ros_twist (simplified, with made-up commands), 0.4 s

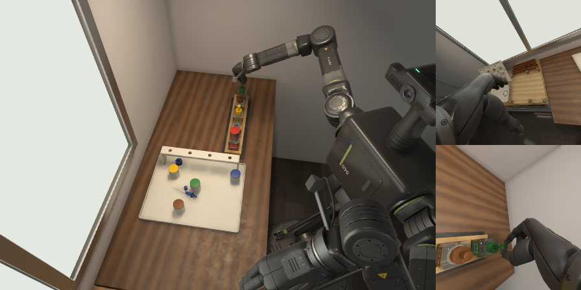R 164 -765 169, -32 -12 -94, 42 -91 -3, 3, tips 16 33 124, 17 57 126, 6 45 63, -10 43 56, -22 42 51. L 478 234 561, 0 0 -100, -100 0 0, 96, tips 15 12 123, 21 -106 124, 4 -106 125, -13 -107 122, -28 -104 102. Base. Camera 618 339 1154, -17 -59 -79, -96 28 0

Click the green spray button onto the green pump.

right_twist: {linear: {x: -0.004, y: 0.000, z: -0.004}, angular: {x: 0.00, y: 0.00, z: 0.00}}
right_gripper: {position: 0.000}
right_thumb: {thumb_x: 0.003, thumb_y: 0.027, thumb_z: -0.010}
right_index: {index_x: 0.004, index_y: -0.028, index_z: -0.015}
right_middle: {middle_x: 0.000, middle_y: 0.000, middle_z: 0.000}
right_ring: {ring_x: 0.000, ring_y: 0.000, ring_z: 0.000}
right_little: {little_x: -0.001, little_y: 0.000, little_z: 0.003}
left_twist: {linear: {x: 0.000, y: 0.000, z: 0.000}, angular: {x: 0.00, y: 0.00, z: 0.00}}
left_gripper: {position: 0.096}
left_thumb: {thumb_x: 0.000, thumb_y: 0.000, thumb_z: 0.000}
left_index: {index_x: 0.000, index_y: 0.000, index_z: 0.000}
left_middle: {middle_x: 0.000, middle_y: 0.000, middle_z: 0.000}
left_ring: {ring_x: 0.000, ring_y: 0.000, ring_z: 0.000}
left_little: {little_x: 0.000, little_y: 0.000, little_z: 0.000}
cmd_vel: {linear: {x: 0.000, y: 0.000}, angular: {z: 0.000}}
